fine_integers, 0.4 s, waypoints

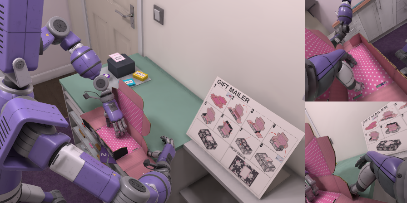R 522 -147 830, 9 91 -40, 96 3 29, 66, tips 15 7 124, 21 87 126, 4 87 125, -12 88 122. L 421 52 817, -4 0 -100, -5 100 0, 64, tips 15 -10 124, 21 -91 126, 4 -87 124, -13 -92 121. Base. Camera -14 -875 1817, 45 63 -64, 82 -57 1
52157,-14664,82967,-13947,-17365,-12208,6575,1498,654,12450,2091,8733,12552,432,8726,12499,-1244,8797,12200,42065,5185,81676,841,-31022,-43,6418,1521,-996,12441,2146,-9088,12556,446,-8740,12392,-1251,-9231,12119,0,0,0

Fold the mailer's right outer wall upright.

47968,-11532,83316,-14442,-16552,-11097,6649,1505,547,12450,2086,8776,12534,436,8652,12513,-1240,8741,12195,41840,5533,80257,859,-30908,23,7315,1461,-321,12477,2127,-9049,12557,385,-9109,12528,-1256,-9247,12119,-2,4,0
